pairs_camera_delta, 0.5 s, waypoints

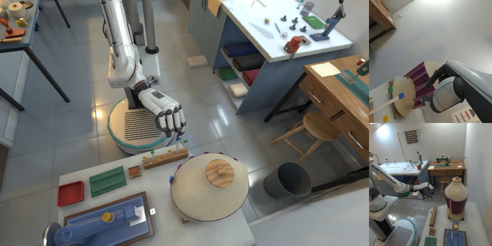R -49 46 676, 14 92 37, 83 9 -55, 14, tips 30 42 177, 30 93 178, 9 62 106, -14 57 94, -30 54 89. Camera 881, 7 -53 -84

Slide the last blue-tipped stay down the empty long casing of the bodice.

position x=+3 y=-17 z=+32 rotation rx=-8.8 ry=-31.1 rz=-13.2 grip=+1 thumb thumb_x=+0 thumb_y=+0 thumb_z=+0 middle middle_x=+0 middle_y=+0 middle_z=+0 ring ring_x=+0 ring_y=+0 ring_z=+0 little little_x=+0 little_y=+0 little_z=+0
